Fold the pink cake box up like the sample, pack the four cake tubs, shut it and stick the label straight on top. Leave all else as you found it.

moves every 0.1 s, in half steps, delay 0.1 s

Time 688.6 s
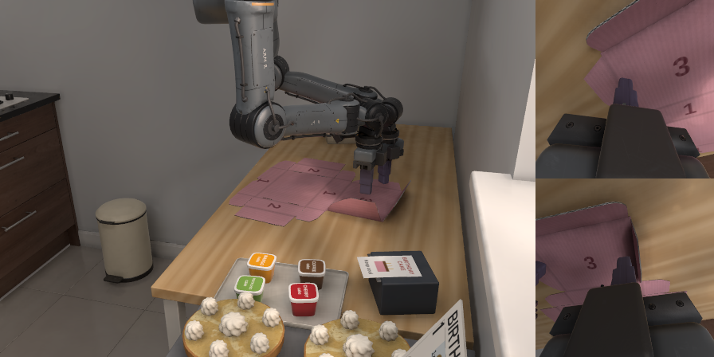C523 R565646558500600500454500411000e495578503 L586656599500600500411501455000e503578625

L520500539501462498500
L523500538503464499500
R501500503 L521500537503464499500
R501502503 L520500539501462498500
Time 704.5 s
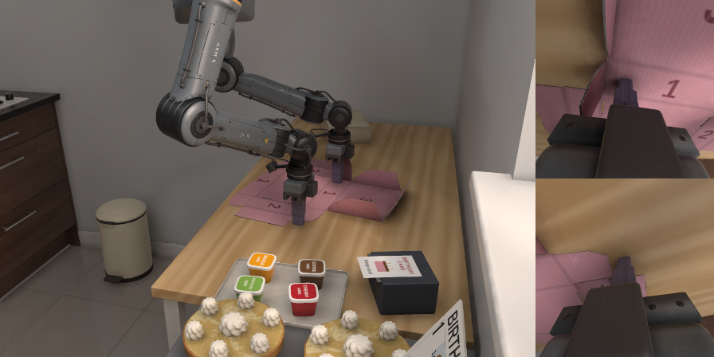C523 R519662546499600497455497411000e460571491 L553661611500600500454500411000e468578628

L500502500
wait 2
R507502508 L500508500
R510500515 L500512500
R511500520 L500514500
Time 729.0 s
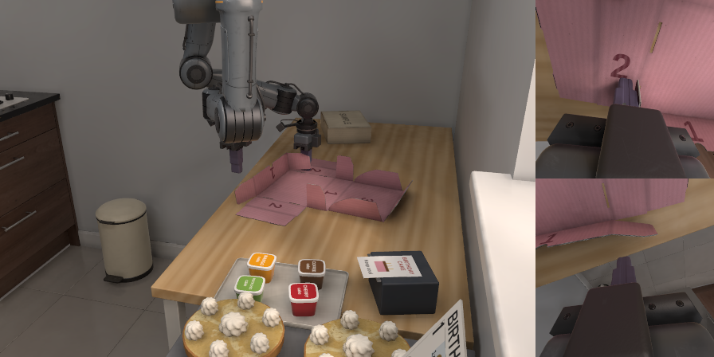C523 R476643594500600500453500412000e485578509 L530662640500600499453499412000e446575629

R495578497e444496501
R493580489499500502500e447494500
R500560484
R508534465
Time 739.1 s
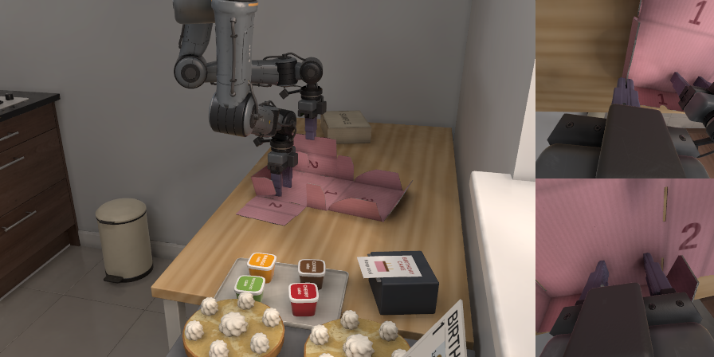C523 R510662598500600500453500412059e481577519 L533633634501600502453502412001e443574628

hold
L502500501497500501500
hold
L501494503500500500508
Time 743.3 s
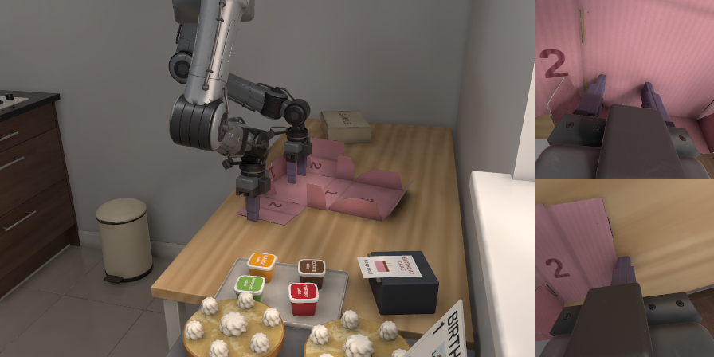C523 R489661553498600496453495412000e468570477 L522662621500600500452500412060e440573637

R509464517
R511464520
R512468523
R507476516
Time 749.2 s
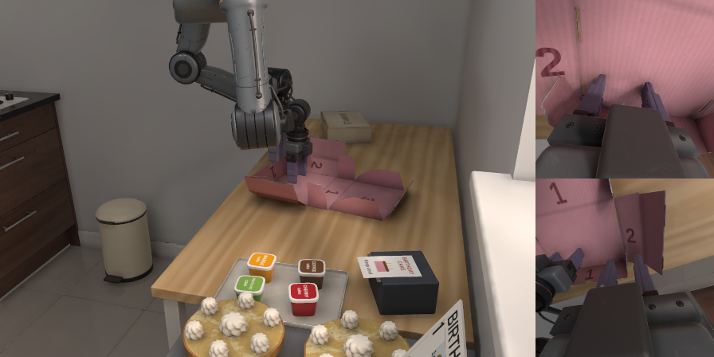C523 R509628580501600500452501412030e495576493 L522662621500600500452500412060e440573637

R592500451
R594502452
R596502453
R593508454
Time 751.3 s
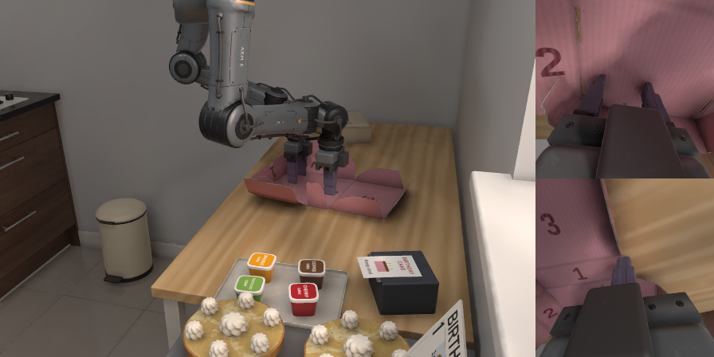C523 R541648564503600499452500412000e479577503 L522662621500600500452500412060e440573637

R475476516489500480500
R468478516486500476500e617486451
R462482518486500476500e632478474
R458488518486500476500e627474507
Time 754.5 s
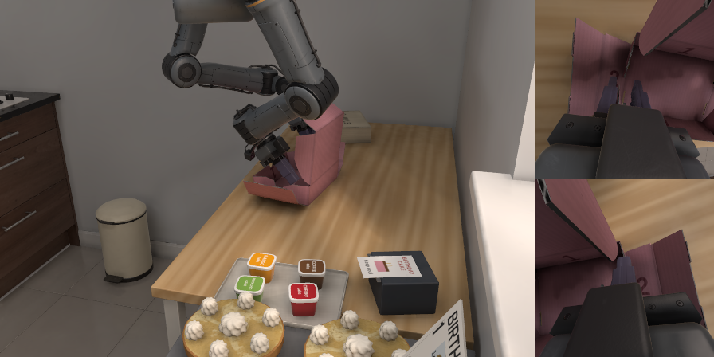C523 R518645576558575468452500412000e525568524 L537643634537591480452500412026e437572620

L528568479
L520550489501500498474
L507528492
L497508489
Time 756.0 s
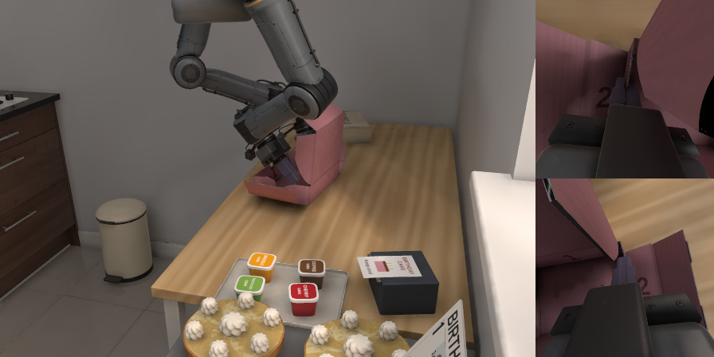C523 R519645576558575468452500412000e523568523 L542656629538590480452500412005e441574624

R518500505500494500500 L507502508499496502500 B491503488
R521500507500494500500 L510500510502494501500 B490504486
R522502505500494500500 L511500510500492500500 B488504485
R523502507500494500500 L512500513500494500500 B487505483
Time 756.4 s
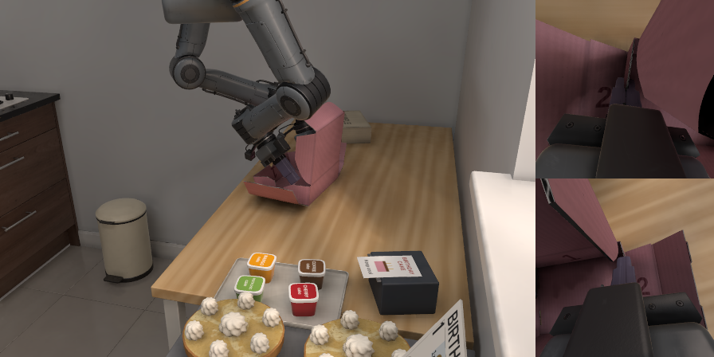C523 R519645576558575468452500412000e520567521 L542656629537591480452500412005e441574624

R525500508500492500500 L513500515500494500500 B487505482
R527500508500492500500 L513500515500492500500 B486506481
R529500509500492500500 L513500515500492500500 B486506481
R526502510502492501500 L511500514500492500500 B485506480
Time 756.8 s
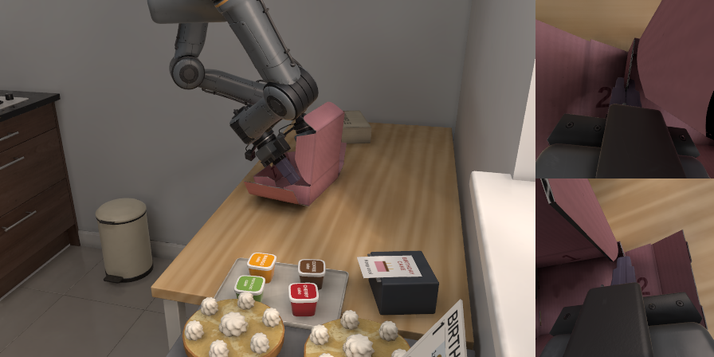C523 R519645576558575468452500412000e513566519 L542656629537591480452500412005e440575627

R527502509502492501500 L513500514500492500500 B485505480
R526500506500492500500 L514500514500492500500 B486505481
R526500506500494500500 L512500513500494500500 B487505482
R527500508500494500500 L512500513500494500500 B487505483
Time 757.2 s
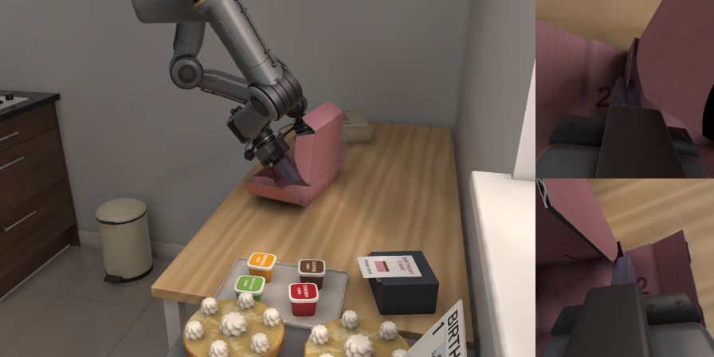C523 R519645576558575468452500412000e504566516 L542656629537591480452500412005e439575630

R523502506500494500500 L511500510500494500500 B488505484
R521502505500494500500 L509500510500494500500 B489504485
R517500506500494500500 L510500509500496500500 B491504487
R514500502 L508500507500496500500 B492503490
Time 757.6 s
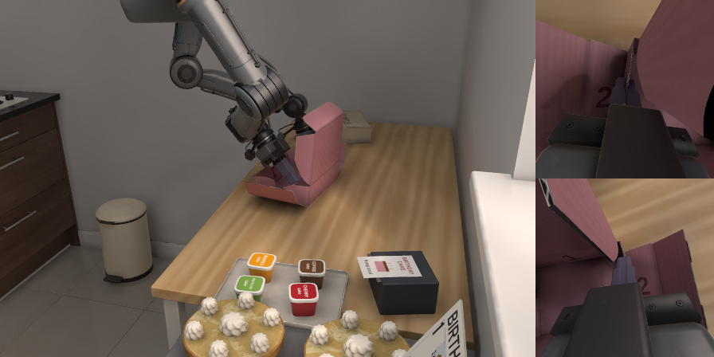C523 R519645576558575468452500412000e495565515 L542656629537591479452500412005e439576633

R511500504500498500500 L506500506 B494502492
R508502502500498500500 L503500503500498500500 B496501494
L502500501 B498501497
R502500501
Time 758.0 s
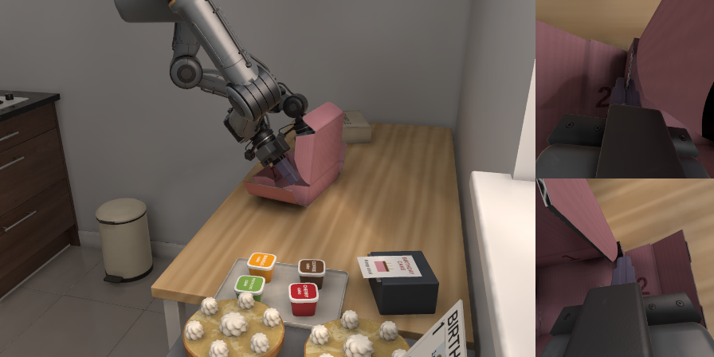C523 R519645576558575468451500413000e493565514 L542656629537591480452500412005e438576634

hold
hold
R491488504
R480476511500498500500
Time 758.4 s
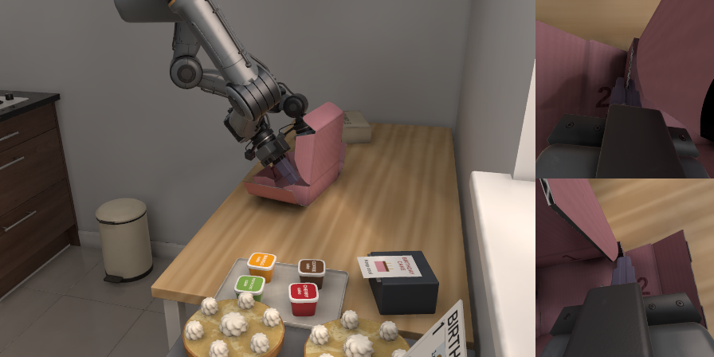C523 R518644576558575468451500413000e493565515 L542656629537591480452500412005e438576634

R468460518
R460448518500500500511
R458444486504500507500
R458450450510500515526
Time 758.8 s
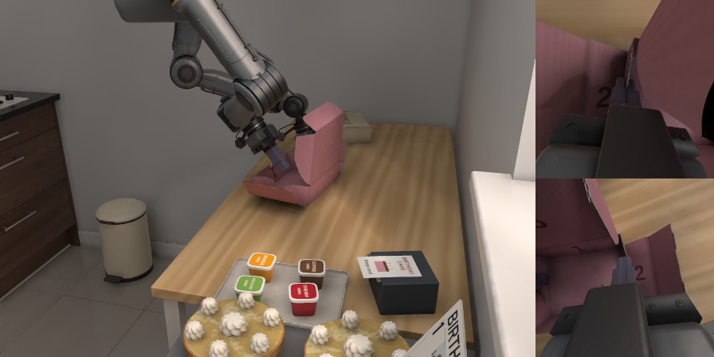C523 R511635579558576469452501412000e496563516 L542656629537591480452500413005e438576634

R454472420514500523500
R448492412518500526536
R443504409517500528500
R446508414516500525512
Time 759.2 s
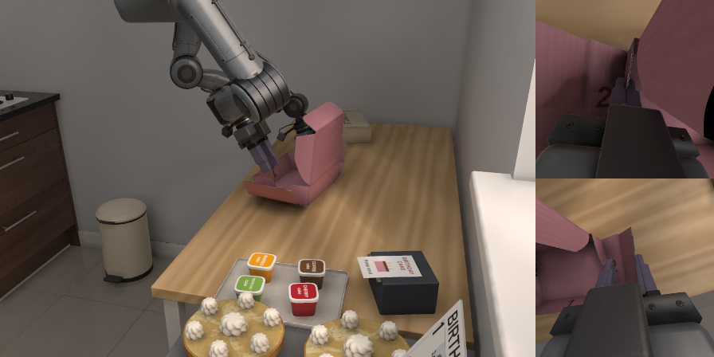C523 R500629563543588479452503412040e497560495 L542656629537591480452500413005e438576634

R460522436513500518500
R479542465512500510500
R493558488508500502500
R501562502507500498508
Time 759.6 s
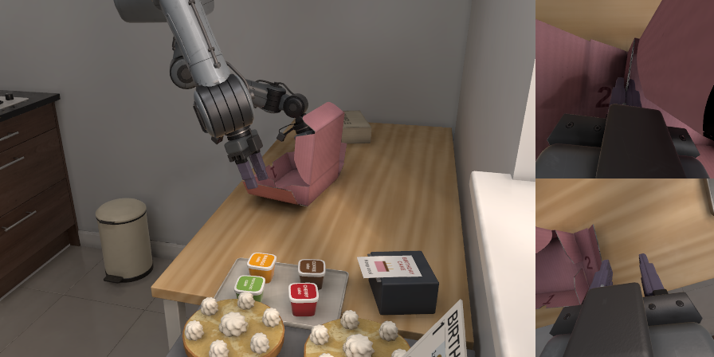C523 R493636551532594488452505412046e481561474 L542656629537591479452500413005e438576634

R514536525513500491500
R522504540522500488509
R530490546527500487500
R529490546525500486500
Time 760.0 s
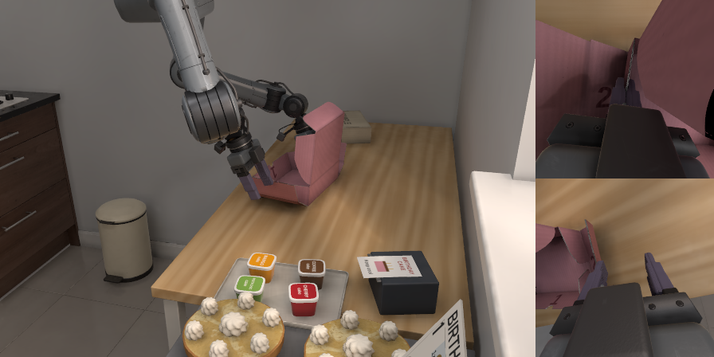C523 R497642557539592499453519414063e474564475 L542656629537591480452500412005e438576634

R529488550520500487500
R532488555516500488500
R534490556513500489500
R535492554513502491500
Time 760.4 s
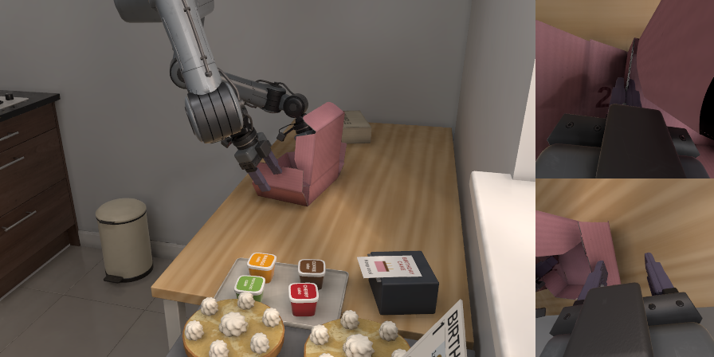C523 R504639569548587513456537418063e476566480 L542656629537591480452500412005e438576634

R533508551509502492500e511514543
R533526551503502490487
R532530547496504491500
R526526539492506491500
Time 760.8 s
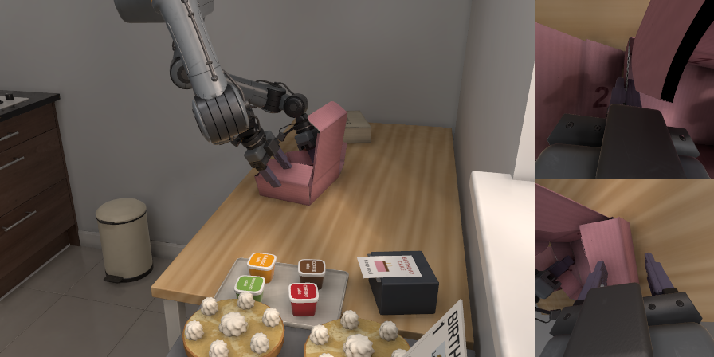C523 R511642579553583515457542420063e477568487 L542656629537591480452500412005e438576634

R515516521
R505506504496502499500
hold
hold
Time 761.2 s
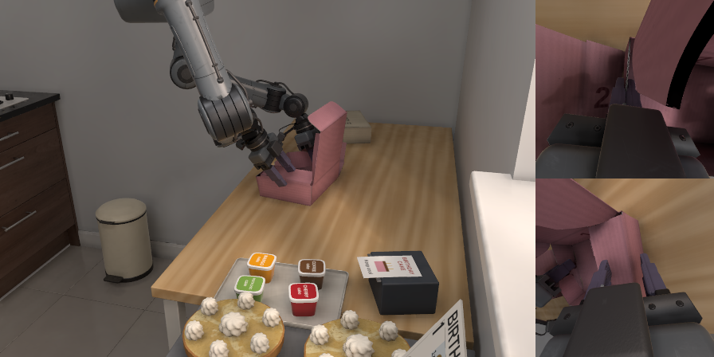C523 R513645583556582511456541420049e479570496 L542656629537591480452500412005e438576634

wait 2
R498504499498500499500
R498508499494502498500
R498512499490502499493
R499514498485502500500
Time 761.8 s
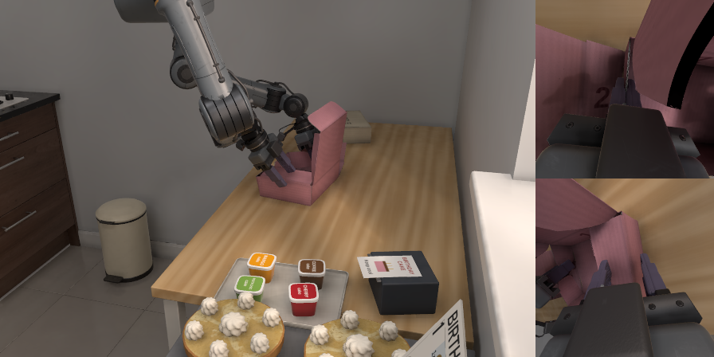C523 R513645583557582509456540420050e479570498 L542656629537591480452500412005e438576634

R499514498481502501490
R497514497479502502500
R497512497478502504496
R499510498478502504500
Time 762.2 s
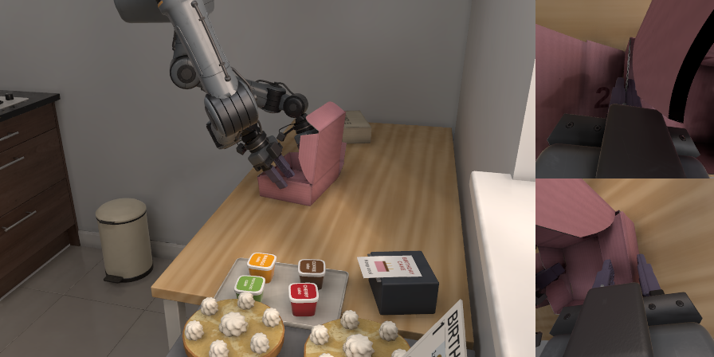C523 R513648583557582498455530416040e482571505 L542656629537591480452500412005e438576634

R499510498476502504500
R499512498479502502497
R498512499481502501500
R497512497483502501500
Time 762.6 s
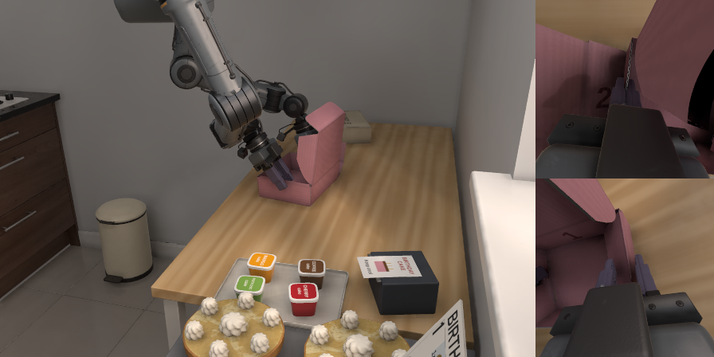C523 R513650583555582484453515413033e483571514 L542656629537591480452500413005e438576634

R497508497489500501500
hold
hold
R499504498499500502500
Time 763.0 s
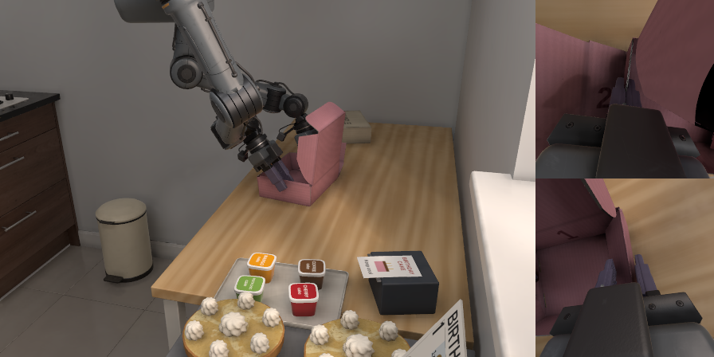C523 R513651583555580477452508412033e483570519 L542656629537591480452500413005e438576634

hold
R499504498499500502497
R499510498492500500500
R499518496484500498494
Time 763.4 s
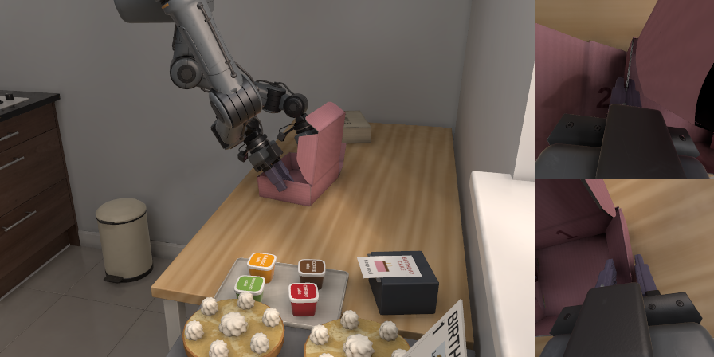C523 R513651583555581477452507413033e483570518 L542656629537591480452500412005e438576634

R499524496485500496500
R500530494489500495500
R498528491
R494514486498500499472
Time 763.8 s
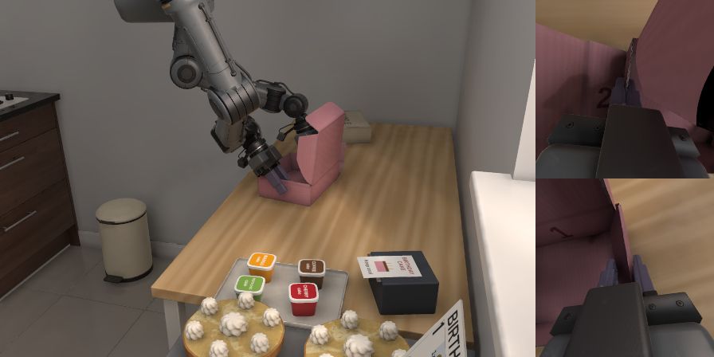C523 R513655582557576469452501412028e481570525 L542656629537591480452500412005e438576634

R494504486
hold
hold
hold
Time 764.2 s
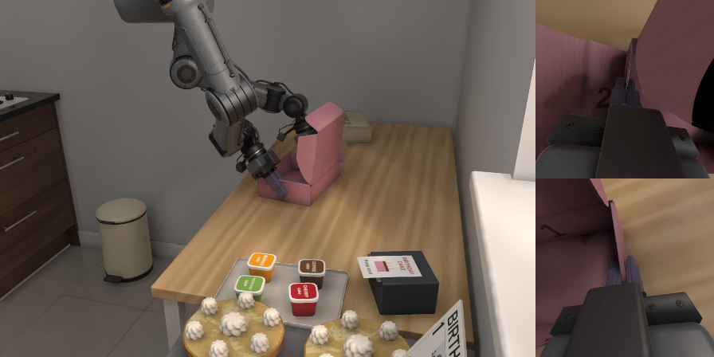C523 R512656581558576469453500412009e480571524 L542656628537591479452500413005e438576634

hold
R501506498499502498508
R501512498
R499518496499504496500
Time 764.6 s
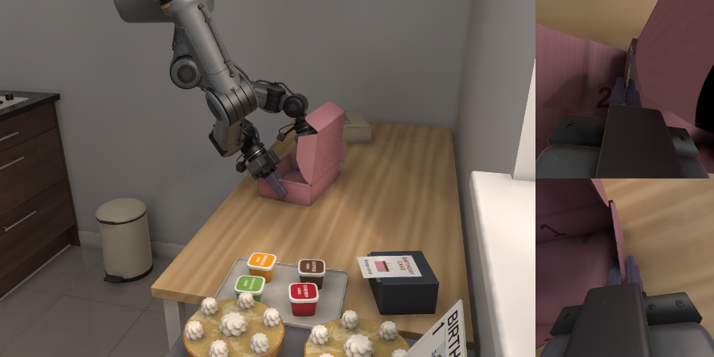C523 R512656581558576469453500412009e480571524 L542656629537591479452500412005e438576634

R498526491
R497532489
R495530488498502499508
R496528486
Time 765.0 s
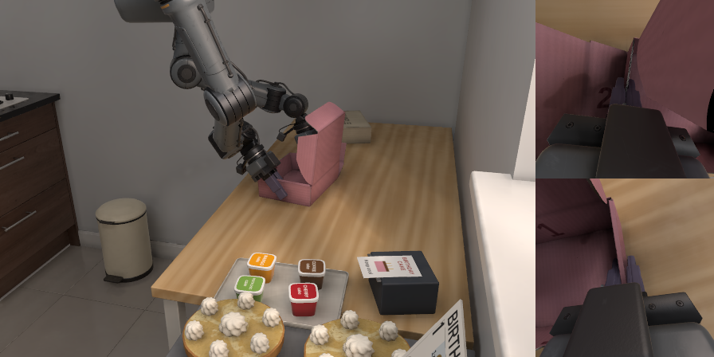C523 R512658580558576469452501412011e479571525 L542656629537591479452500413005e438576634

R496522486495500494508
hold
hold
R498518487492500491490 L498500499500500500519
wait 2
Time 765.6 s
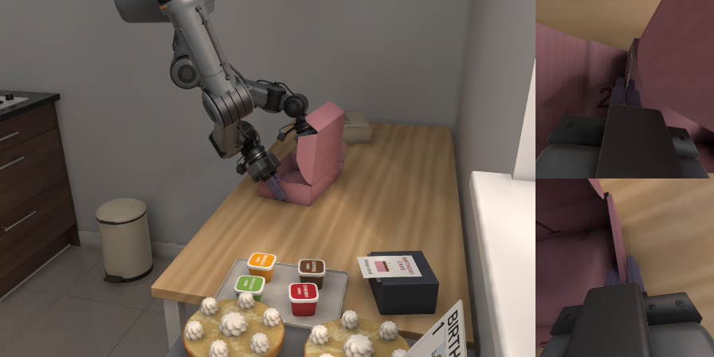C523 R511659581556577470452501412011e478572524 L542656629537591480451500413005e438576634

hold
hold
hold
hold
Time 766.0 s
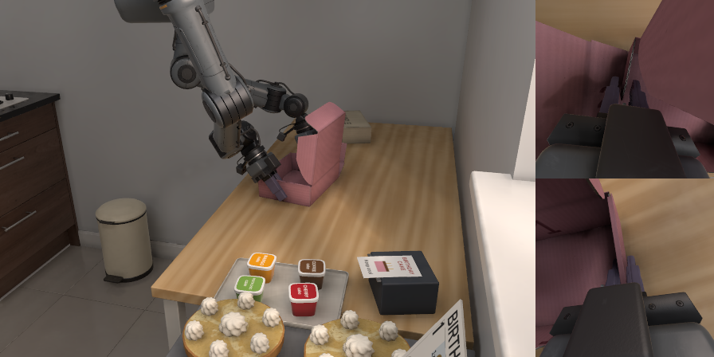C523 R511659580556577470452501412010e478572524 L542656629537591480451500413024e438576634

hold
R498516491495500494500 L489484501
R501508498499500498500 L479456508
R502504501501498498500 L479430515499500502503
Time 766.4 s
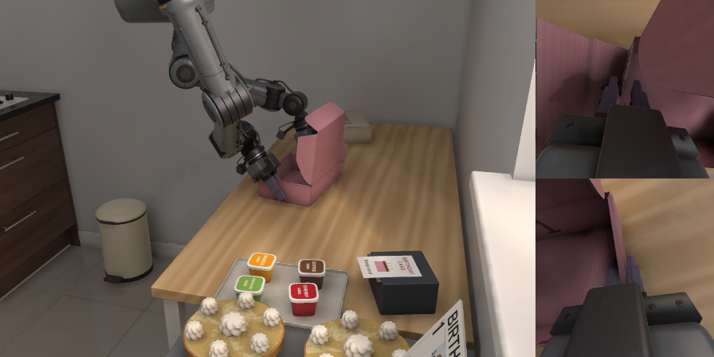C523 R511659580556577470452501412010e478572524 L540652630537591480452500413024e436576633

L495410517
L511410526499500502507
L521424537499500504500
L530448554501500504508
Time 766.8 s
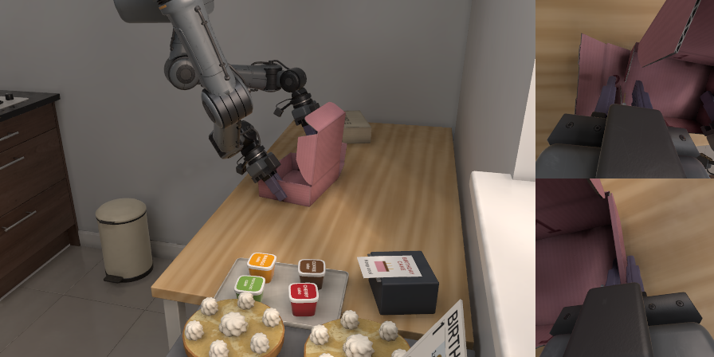C523 R511659581556578471453501412010e478572523 L541633636536591479452499412031e441576625

L539476574502500507500e609510498
L544494587502502509506e620506524
L546498592500500508500e619498536
L539510576500500508500e586494541
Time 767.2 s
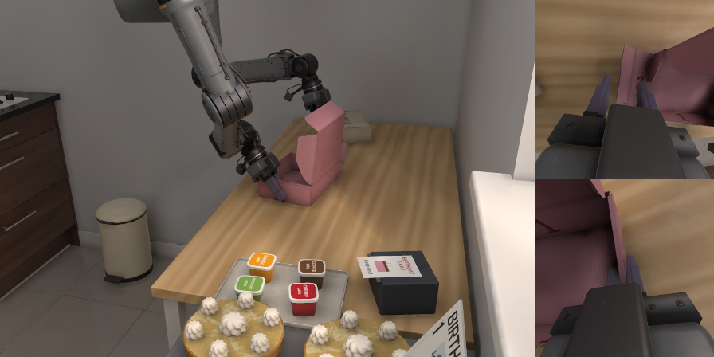C523 R511659581556578471453501412010e478572523 L549630651532593480451498413043e458577626

L527528549498500506500
L511546526496500505500
L500560508496500505500
L491550487492500506510
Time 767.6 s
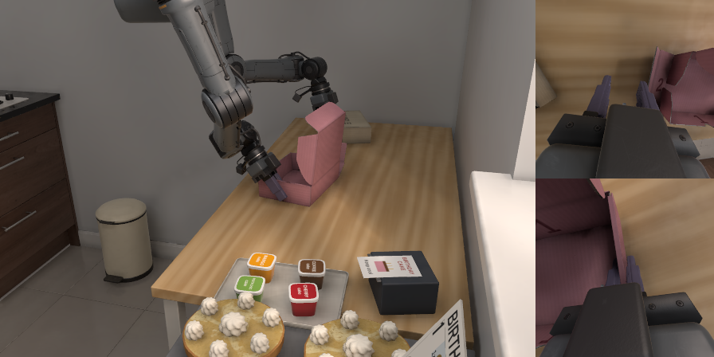C523 R511659581556578471453501412010e478572523 L554637661527594478452493413043e469577636

L482522468483500510500e526496476
L485500465483500508500e539494474
L493496479491500504500e508498515
Le483500551
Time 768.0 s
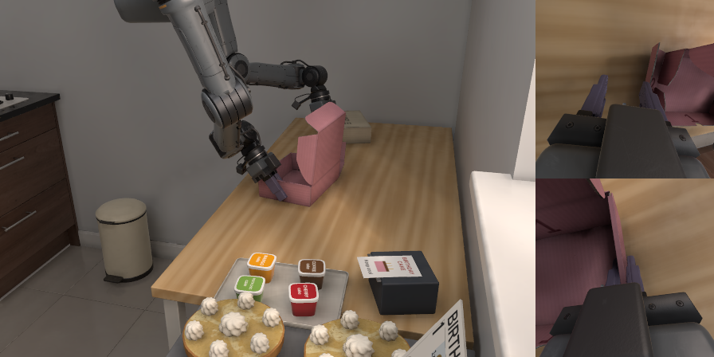C523 R511659580556578471453501412010e478572523 L551641655522592468452482414053e472576638

Le475500566
Le474496568
L500500500500500500500e476492570
Le479488573
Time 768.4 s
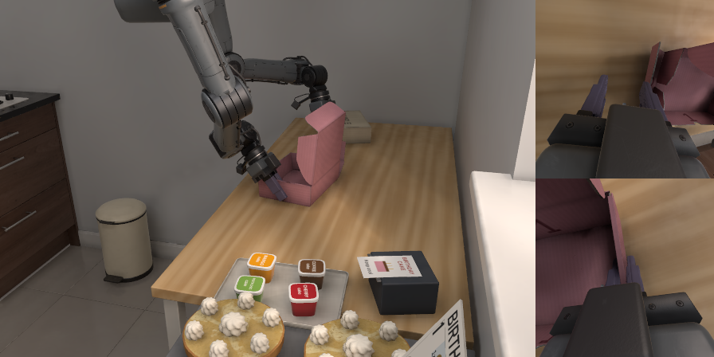C523 R511659581556578471453501412010e478572523 L551641655522592469452482414053e467576648

Le482484572
Le486478571
Le490474572
Le494472571
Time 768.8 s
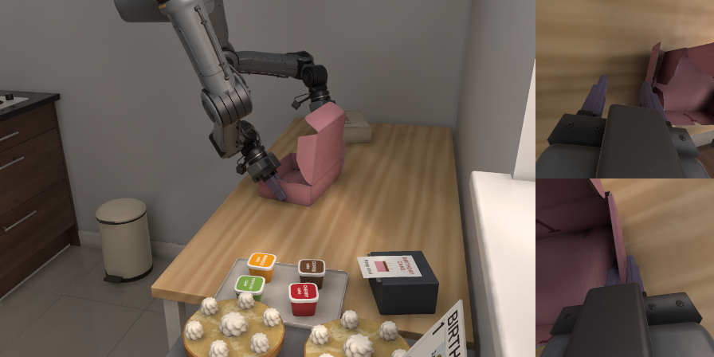C523 R511659581556578471453501412010e478572523 L551641655522592469452482414053e463573664

L500500500498500499509e499468568
L494498486491500504500e508472552
L482494468481500509500e514480531
L476490452478500510500e511486520
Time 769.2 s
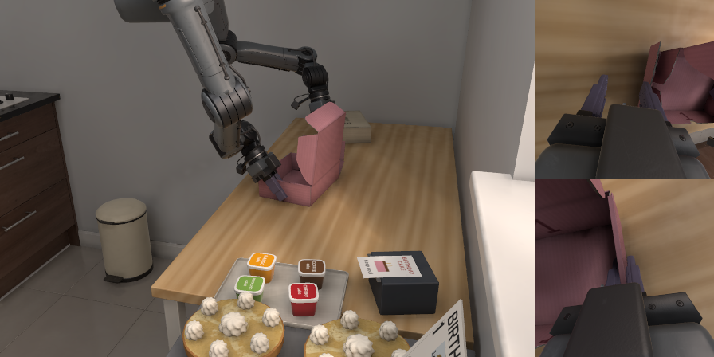C523 R511659581556578471453501412010e478572523 L549641652519591462453474415060e464565679

L476490447483500510500e503488520
L474490445484500506500e494494513
L474490445484500506500e490494512
R500504500499500498500 L474504445487498502500e485500502
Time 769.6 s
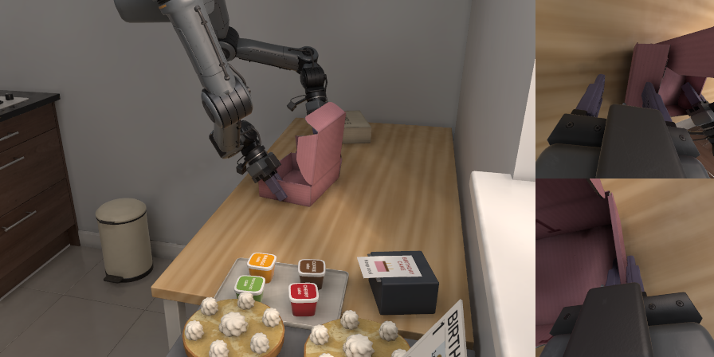C523 R511659580556578471453501412010e478572523 L543639640514586451455461419062e463563683

L477522443490496497487e473512486
L473534440491496493500
L479530450495496488500
L485518471498496491500
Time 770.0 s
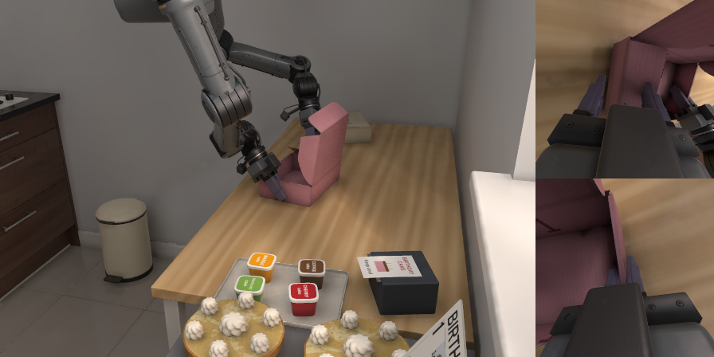C523 R511659580555578470452501412010e478572523 L539643630518583446456458421053e458565680

hold
L501502498
hold
hold
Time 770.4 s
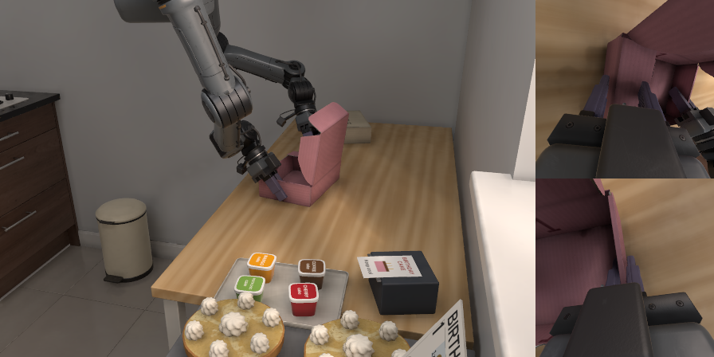C523 R511659580555578470452501412010e478572523 L538645627521582446456459420049e454567678

hold
L500500500501500498500
L500504500501498496500
L500510500502498492500
